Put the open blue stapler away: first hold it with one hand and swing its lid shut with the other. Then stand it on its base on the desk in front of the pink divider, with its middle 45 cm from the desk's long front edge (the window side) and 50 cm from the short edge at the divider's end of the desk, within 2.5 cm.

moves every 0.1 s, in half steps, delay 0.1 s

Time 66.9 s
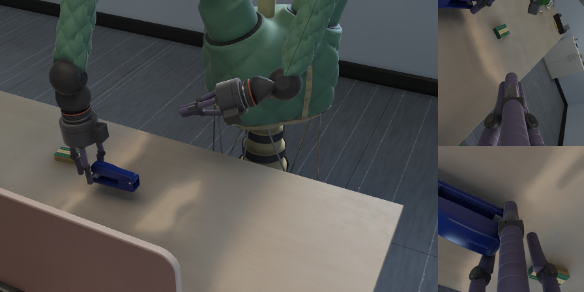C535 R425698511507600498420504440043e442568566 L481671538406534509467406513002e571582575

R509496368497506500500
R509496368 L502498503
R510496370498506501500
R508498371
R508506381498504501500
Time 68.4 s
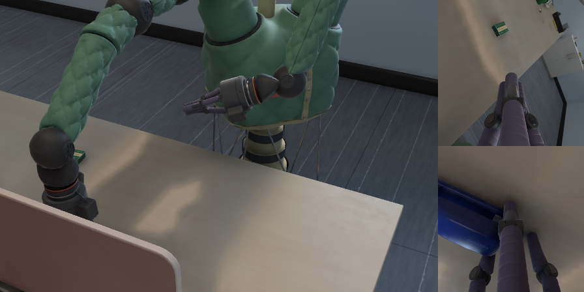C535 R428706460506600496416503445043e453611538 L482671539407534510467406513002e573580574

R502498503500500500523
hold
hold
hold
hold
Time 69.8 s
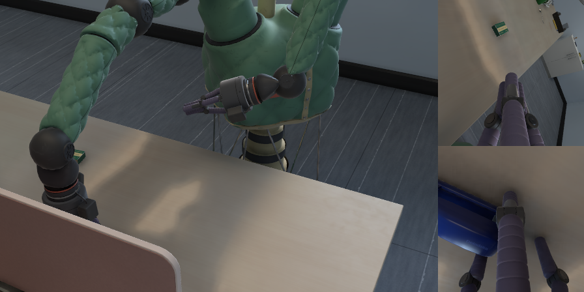C535 R428707460506600497416503446066e453611538 L482671539407534510467406513002e572580574

hold
hold
hold
hold
R498470504 L502496503500500500540
R496442505 L502496503500500500540
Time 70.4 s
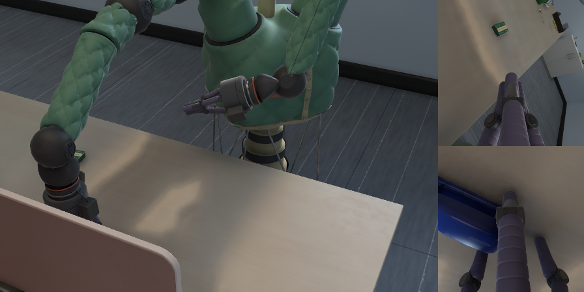C535 R428706460506600497416503446066e453610538 L482671539407534510467406513002e572580574

R494404505 L502496503500500500540
R494386505 L501496504500500500540
R492384506 L500498503500500500540
R495398506 L501498502500500500540
R497432507 L501498502500500500540
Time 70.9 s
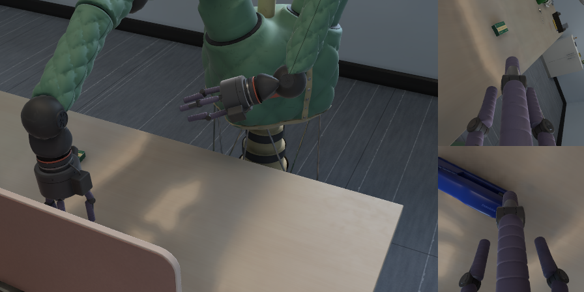C535 R427686461506600496416503446066e452594542 L482671539407534510467406513042e572580574

L501496502500500500540
L501496502500500500536
hold
hold
hold
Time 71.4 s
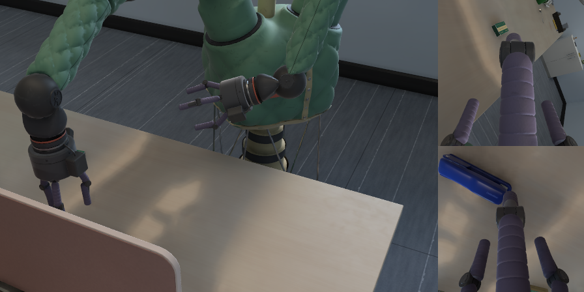C535 R426680461506600497416503446066e452592542 L482671539407534510467406512090e572580574

hold
hold
hold
hold
hold
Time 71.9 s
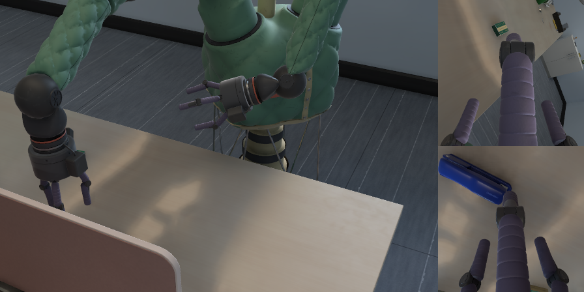C535 R426680461506600497416503446066e452592542 L482671539407534510467406512090e572580574

hold
hold
hold
hold
hold
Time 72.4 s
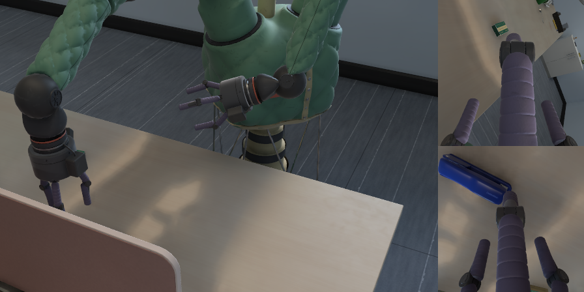C535 R426680461506600497416503446066e452592542 L482671539407534510467406512090e572580574

done
